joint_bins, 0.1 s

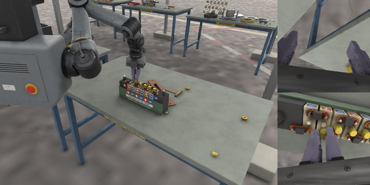R joints 127 -22 97 141 67 27 -21, 261 -427 153, 0 0 -100, -18 -98 0, 13. L joints 61 -16 -22 66 5 -109 25, 674 -11 183, 36 2 -93, -6 100 0, 94. Torso joints 278. Base. Camera -724 -546 660, 85 9 -52, 11 -99 1

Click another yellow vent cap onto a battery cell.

127 129 130 126 128 126 130 1 128 128 128 128 128 128 128 255 128 128 128 128
